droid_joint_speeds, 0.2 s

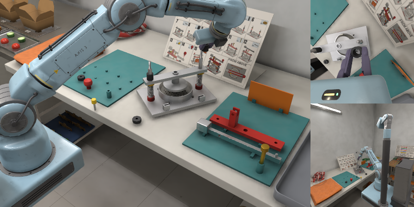R joints 27 52 -9 54 13 97 49, 685 -243 1061, 28 49 -82, 86 -50 -1, 22. Torso joints 533. Base. Camera -251 -755 1580, 63 51 -59, 62 -78 -2

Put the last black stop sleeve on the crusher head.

[-0.06, 0.01, 0.05, 0.03, 0.14, -0.08, 0.06, 1.00, 0.000, 0.000, 0.000, 0.00]
